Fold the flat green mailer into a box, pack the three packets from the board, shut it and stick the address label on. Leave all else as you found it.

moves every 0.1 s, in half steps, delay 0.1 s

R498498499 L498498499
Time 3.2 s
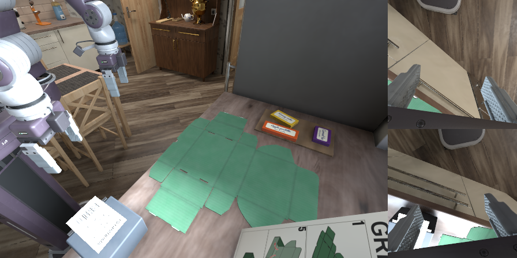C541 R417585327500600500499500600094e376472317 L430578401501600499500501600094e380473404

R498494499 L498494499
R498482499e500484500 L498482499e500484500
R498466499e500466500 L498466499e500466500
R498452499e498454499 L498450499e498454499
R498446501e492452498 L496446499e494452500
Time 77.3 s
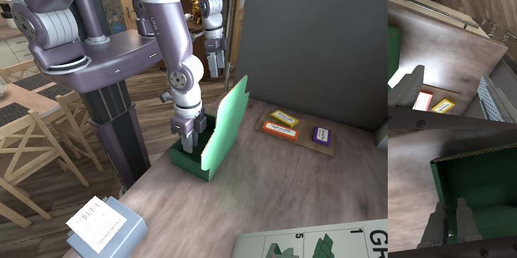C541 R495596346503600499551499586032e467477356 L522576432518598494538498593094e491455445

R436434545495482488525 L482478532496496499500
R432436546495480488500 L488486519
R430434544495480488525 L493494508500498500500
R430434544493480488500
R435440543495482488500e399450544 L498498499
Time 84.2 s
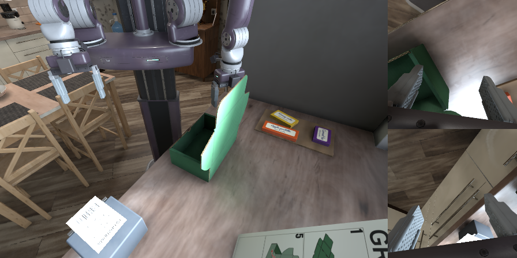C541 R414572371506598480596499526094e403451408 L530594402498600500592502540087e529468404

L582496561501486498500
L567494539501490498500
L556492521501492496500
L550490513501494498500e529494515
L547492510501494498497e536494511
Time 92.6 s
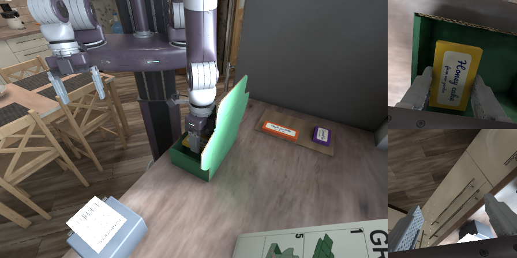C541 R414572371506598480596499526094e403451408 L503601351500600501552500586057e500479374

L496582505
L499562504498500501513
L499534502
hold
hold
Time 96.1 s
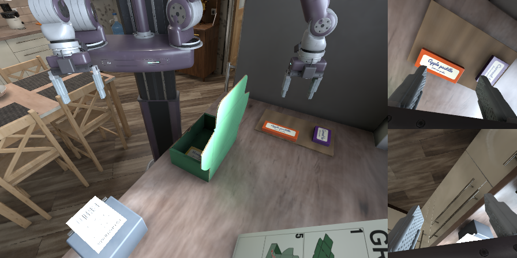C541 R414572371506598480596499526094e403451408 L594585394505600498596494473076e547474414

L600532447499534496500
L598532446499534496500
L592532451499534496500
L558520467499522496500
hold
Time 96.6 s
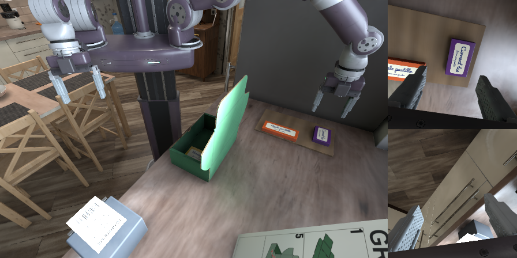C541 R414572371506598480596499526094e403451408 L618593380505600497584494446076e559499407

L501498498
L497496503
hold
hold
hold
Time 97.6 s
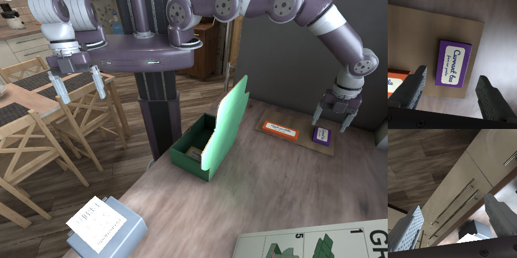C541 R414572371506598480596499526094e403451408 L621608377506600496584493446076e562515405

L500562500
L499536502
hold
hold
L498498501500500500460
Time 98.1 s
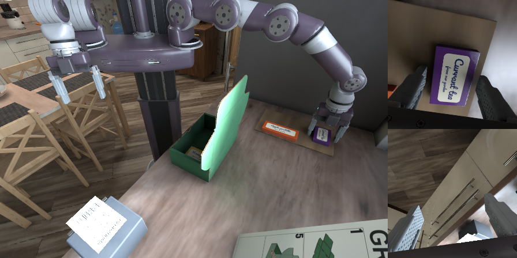C541 R414572371506598480597499526094e403451408 L621619377507600496584492446076e563527405

L498498501500500500460
L498498501500500500460
L497498503500500500490
L497498503500500500490
L497498503500500500490
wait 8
L495450503
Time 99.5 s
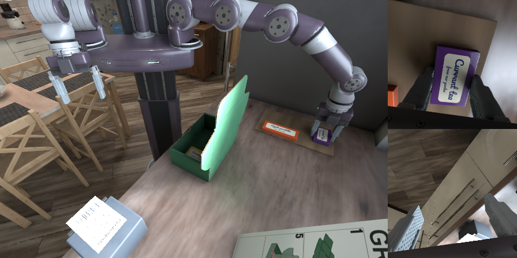C541 R414572371506598480596499526094e403451408 L621619377507600496584492446054e563527405

L494406505
L489382507500498500500
L479392513500494500500
L466404521499488502500
L448424532501482502500
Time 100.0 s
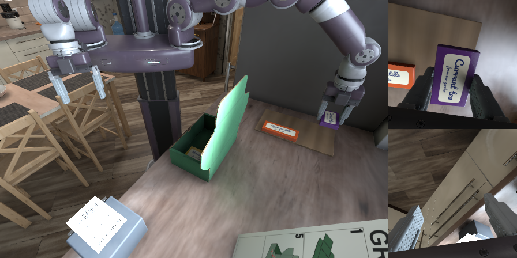C541 R414572371506598480597499526094e403451408 L619599378508600496585491448054e561506406

L428444545501474504500
L412456555501466504500
L405464559499462504500
L402466560501462504500
L402466562501464504500
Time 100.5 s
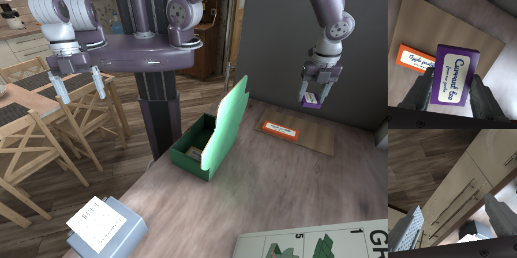C541 R414572371506598480596499526094e403451408 L599585391508600497596492474054e551481412

L402468560501464504500
L401468558501462504500
L399468551501462504500
L398468538501462504500
L396468525501462504500
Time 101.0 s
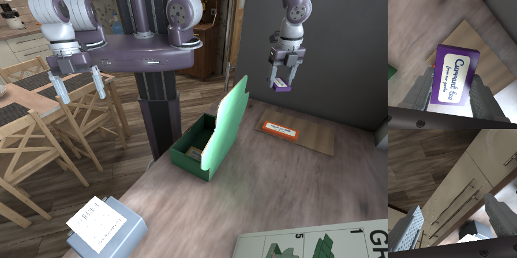C541 R414572371506598480596499526094e403451408 L574577405506600499600494507054e536464420

L393470509501462504500
L391470494499462504500
L388470485499462504500
L390472477499462504500
L396480464499462504500
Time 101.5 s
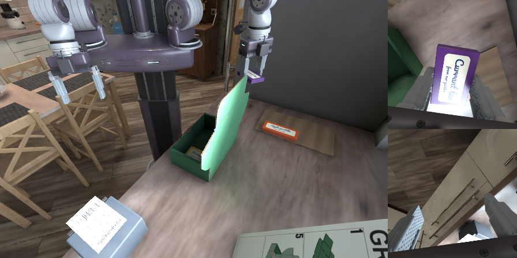C541 R414572371506598480596499526094e403451408 L547570405505600500591496540054e517453423

L406488452498462506500
L420500434498462506500
L429512418498462506500
L439528412498464506500
L443540412497462503500
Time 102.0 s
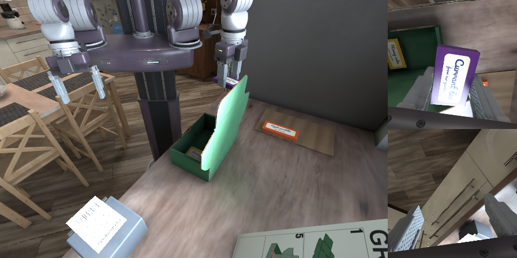C541 R414572371506598480596499526094e403451408 L525570390502600501573498569054e506451418

L449552413497462503500
L453556421497464503500
L469538451495478503500
L486514483496492501500
hold
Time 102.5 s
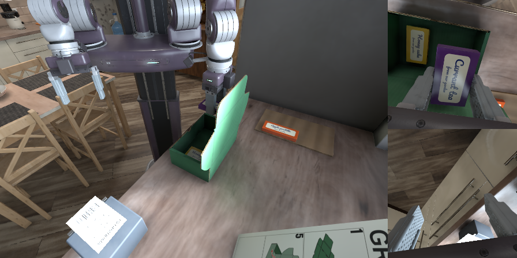C541 R414572371506598480596499526094e403451408 L515581372500600501552499585054e505460399

hold
hold
hold
L501500496
hold
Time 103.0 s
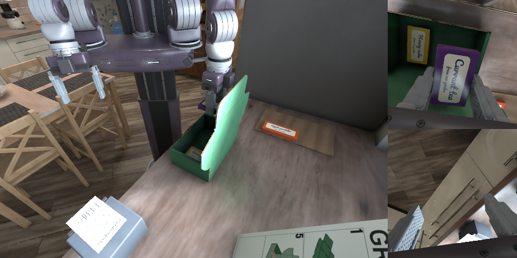C541 R414572371506598480596499526094e403451408 L515581372500600500552500585054e505460398

hold
hold
L499540504
L497582503
L496604505
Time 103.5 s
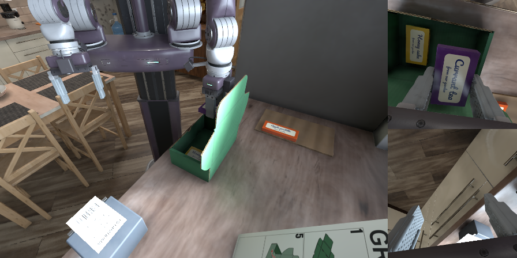C541 R414572371506598480596499526094e403451408 L515587372500600500552500585054e506463396

L497604503
L498602506e521592452
Re502498492 L498598506e511594478
Re503496489 L496582507e503582497
Re505494485 L496560505498500499513e499562502
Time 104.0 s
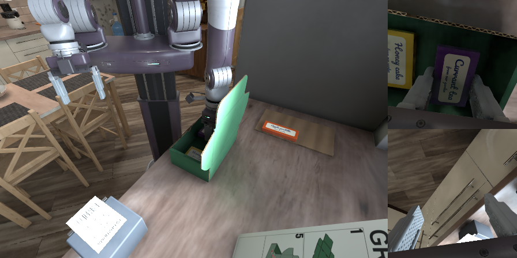C541 R414572371506598480596499526094e403451409 L515612372500600501552500586054e512486382

Re504496487 L497532503e501534502
Re504496487 Le501510502
Re501496490
L499490502
L499452502e502454501
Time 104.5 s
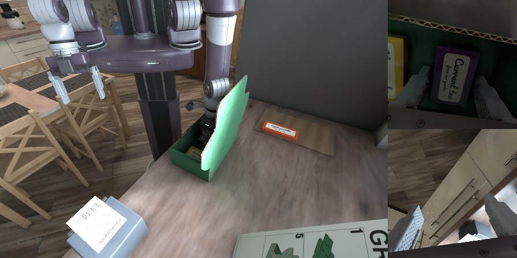C541 R414572371506598480596499526094e403451408 L515620373500600500552500586067e511494382

L499410502e500414506
L499384502e495390517
L499384504e486394538
L502388507
L506394514
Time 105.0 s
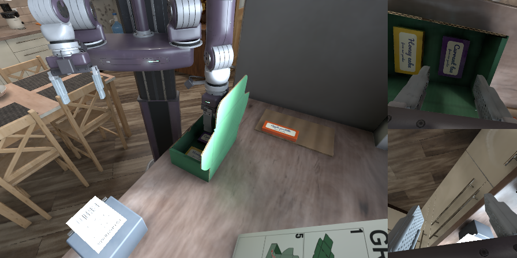C541 R414572371506598480596499526094e404451407 L515596373500600499552501586067e510473386

L519410535
L531428557502500501503
L543446578
L552458591
L557466595502500501500
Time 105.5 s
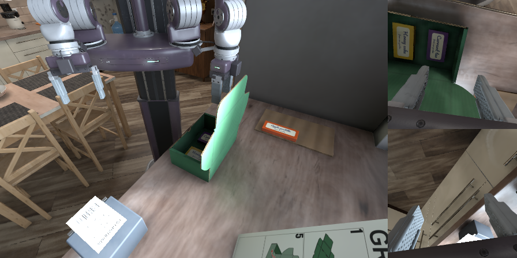C541 R414572371506598480596499526094e403451408 L521577383500600499552501585070e508456407

L562470590
L574478573
L588486554502500499503
L602496537
L608504522
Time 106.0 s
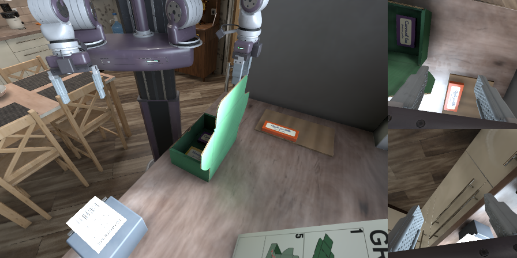C541 R414572371506598480596499526094e403451408 L542571403499600498552502585073e515452421

L605518507
L594530493
L577550473
L562566454
L554576441501500498503
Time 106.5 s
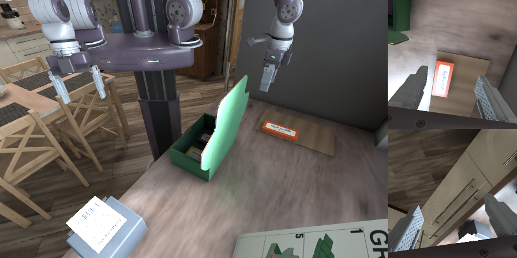C541 R414572371506598480596499526094e403451408 L565577402499600499552501585073e532461418

L547574441
L528548463
hold
hold
hold
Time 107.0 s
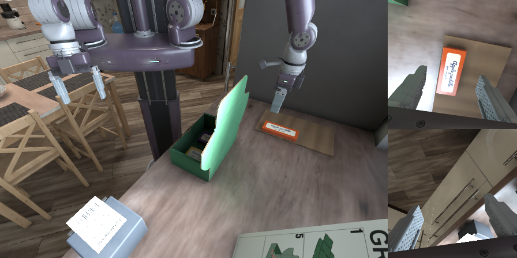C541 R415572371506598480596499526094e403451408 L574591390499600500552501585076e543475409

L498498501
hold
hold
hold
hold
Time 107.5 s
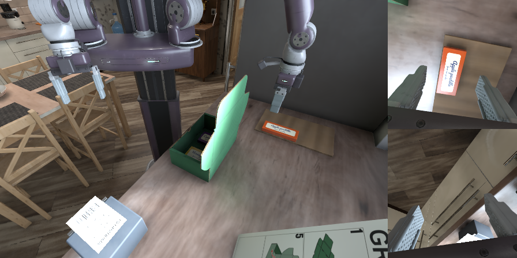C541 R414572371506598480597499526094e403451408 L574591390499600500552501585076e543475409

hold
hold
L496496505
hold
hold
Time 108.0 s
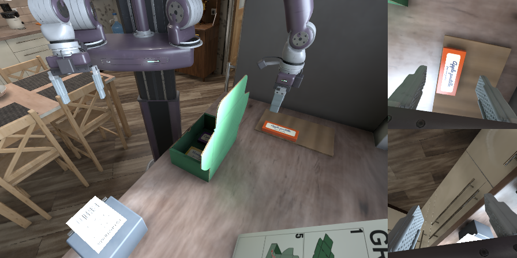C541 R414572371506598480596499526094e403451408 L574591391499600500552501585076e543475409

hold
L513528491
L531558482
L538574478
L536572479
L526568485
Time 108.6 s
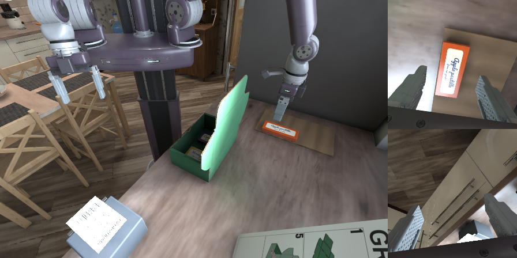C541 R414572371506598480596499526094e403451408 L579601388499600500552501585076e549485406

L515562492
L507556496
L502552499
L500532500
hold
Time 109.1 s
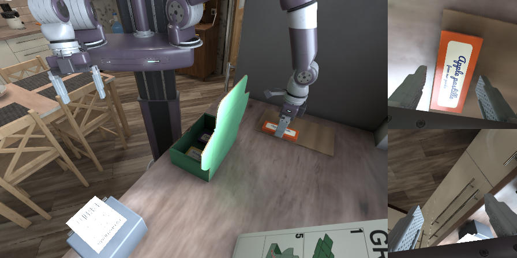C541 R414572371506598480596499526094e403451408 L584617385499600500552501585076e554500402

hold
L498498501501502498460
L498498501500502500460
L498498501500500500460
L499498502500498500490
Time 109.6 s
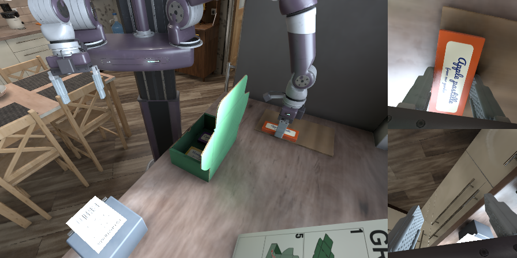C541 R414572371506598480596499526094e403451408 L584619385499600500553500585054e555501402

L498498501500500500490
L497498503500500500490
L497498503
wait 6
L499500502
hold
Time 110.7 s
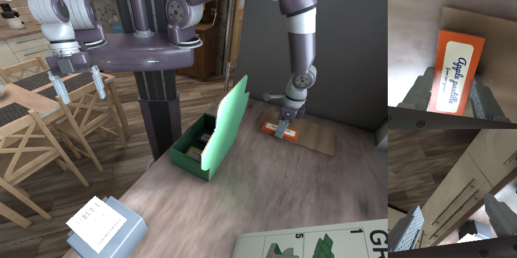C541 R414572371506598480596499526094e403451408 L584619385499600500552500585054e555501402

hold
hold
L497454503
L494408505
L489384507500502500500
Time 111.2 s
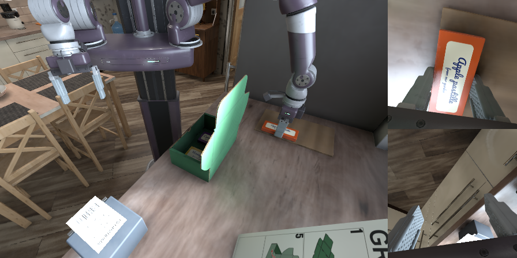C541 R414572371506598480596499526094e403451408 L584616385499600500552500585054e554499403

L485390514500506500500
L483400522500512500500
L481412530501520502500
L477428541501528502500
L475438549499534502500
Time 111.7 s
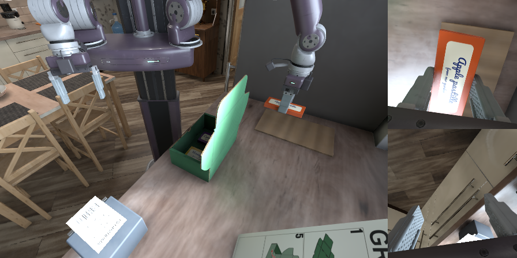C541 R414572371506598480597499526094e403451408 L581592388500600499557500582054e545477409

L472440552500538500500
L469442553502538501500
L465444552502538501500
L463448547501538502500
L456454541499540502500
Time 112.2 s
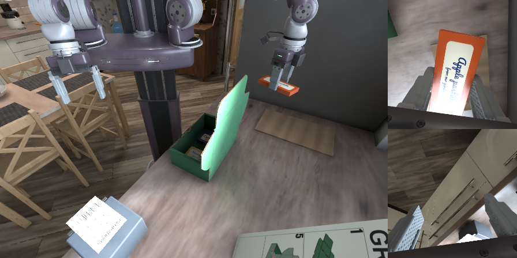C541 R414572371506598480596499526094e403451408 L574575402500600500582500557054e535463419

L450458533500540500500
L442464524500540500500
L436468518502540501500
L428474509501540502500
L424478502501540502500
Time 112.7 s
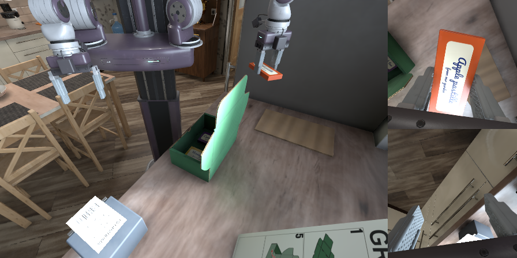C541 R414572371506598480597499526094e403451407 L561566410500600500597500525054e522454426

L421482499499540502500
L420484496499538502500
L421488486500536500500
L425492473500534500500
L430500456499530502500
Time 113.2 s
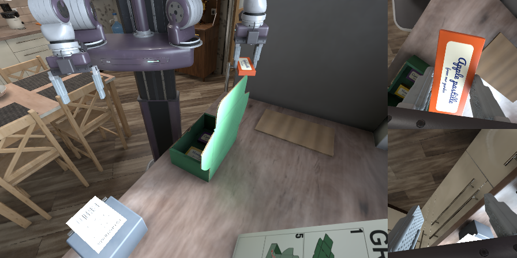C541 R414572371506598480597499526094e404451407 L541562409501600501600500491054e507448429

L433506438499528504500
L438512421499524502500
L441518411498522501500
L443526405498520501500
L444532408497520503500
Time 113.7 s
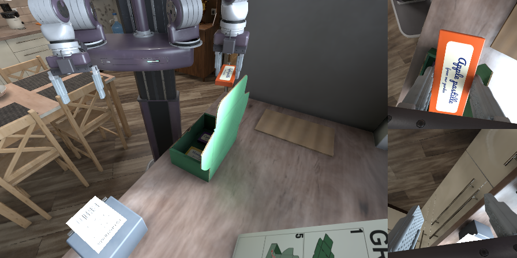C541 R414572371506598480596499526094e404451408 L525565392501600502595500468054e502449421

L448544411497520503500
L453552415496518501500
L454560417498518501500
L457558422498518501500
L473538452498512501500
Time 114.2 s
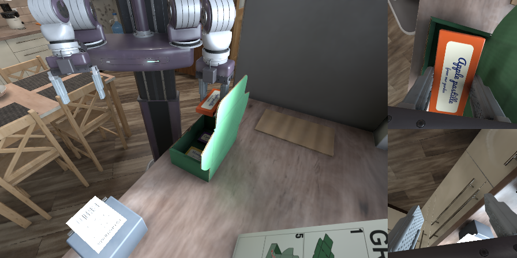C541 R414572371506598480596499526094e403451408 L512577369500600502588501453054e502459400

L489512482
hold
hold
hold
hold
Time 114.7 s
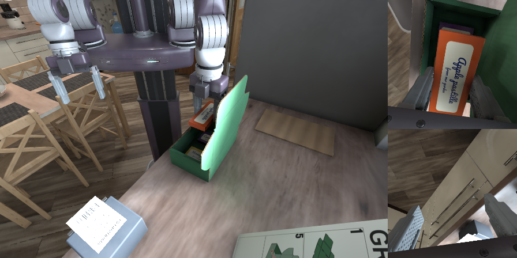C541 R414572371506598480596499526094e403451408 L508582363500600501586501448054e501463393

L499500498
hold
hold
hold
R503502497511500503497 L499536504
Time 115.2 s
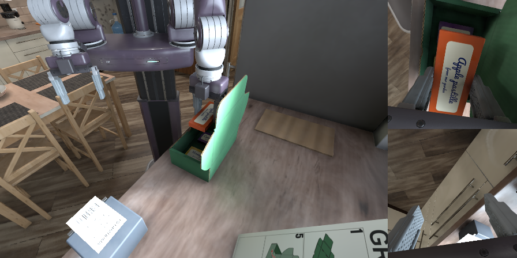C541 R414572371506598480596499526094e403451408 L508582362500600501586501448054e501463393

R503506490523500507494 L498574506
R501508484531502509500 L497594503
R501508482529500509497e506512475 L498594501e514570440
R496508484522494504500e505522464 L496592505
R490508486514488502496e500516466 L495586509
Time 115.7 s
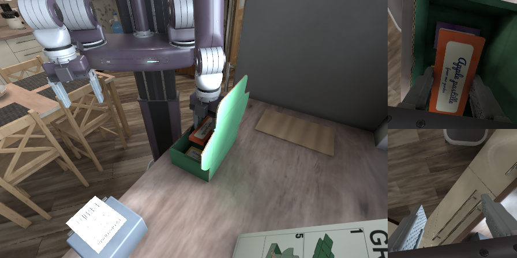C541 R415574368501600498597499526085e405454400 L508599363500600502586501448054e503476382

R483506488502480499500e493510475 L495570509
R476508489495474494496e484506485 L496554505498500499513
R473508486492472491500 L497528503
R471508485492472493497 L498500501
R474508484492472493500 L499452502
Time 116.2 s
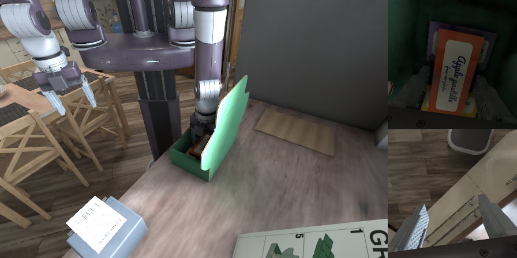C541 R410576364503600502590496543077e403457395 L507616364500600501586501448067e505490373

R473506486492470493496 L499408502
R472506487492470493500 L499386502
R473506486490472493496 L499382502
R475506486490472493500 L497392503499504502500
R475508486492470493496 L493410502499508502500
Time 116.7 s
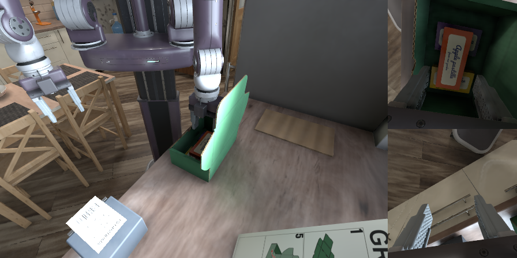C541 R403578359510599496575495565066e396458392 L507595364500600500586500448067e503471384

R474508484492470491500 L486442504499520504500
R476508484492472491497 L477474506498530508497
R476506484492472493500 L470494508497536510500
R475506486492470493496 L470500510495538509500
R474506488492470493500 L469502512495538509500
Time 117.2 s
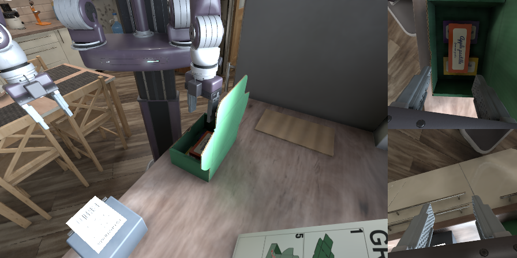C541 R397581355519598493556495583059e389462390 L503582365496600498574502433064e500462393

R474506488492472493496 L469502512495538509500
R475508486492472493500 L469502512495540509500
R475508486492472493496e472518483 L469502512495540511497
R475508486492472493500e470518482 L470502510495538511500
R475506486492470493497e474518484 L470502510495538509500
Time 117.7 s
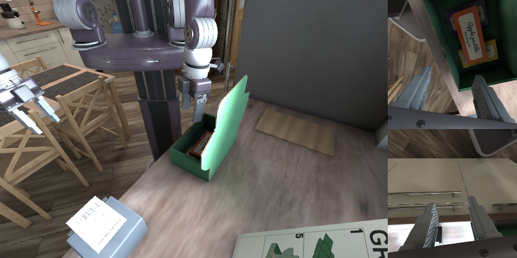C541 R391583351526596492534498594047e382466387 L496583367488599497549503413063e498462395

R476506489492470493500 L470502510495538509500
R476506489492472491496 L469502512495540509500
R476506489492472491500 L471502514495538509500
R478506489492474493500 L473500513495536509500
R485504493495484496500 L483500507496524507500
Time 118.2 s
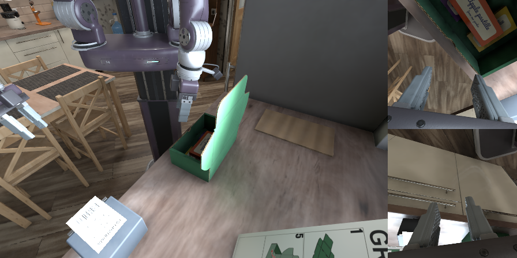C541 R384585347536593494506504600040e375471383 L487584369479598499512501401061e496464397

hold
hold
hold
hold
hold
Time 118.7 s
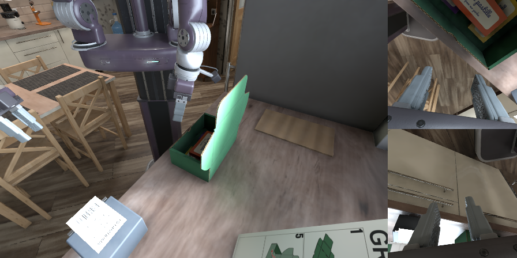C541 R382586346538592495498506600040e373473383 L485585370476597500501500400061e496465397

L501500504
hold
hold
hold
L501498502 B500500502
B501498508
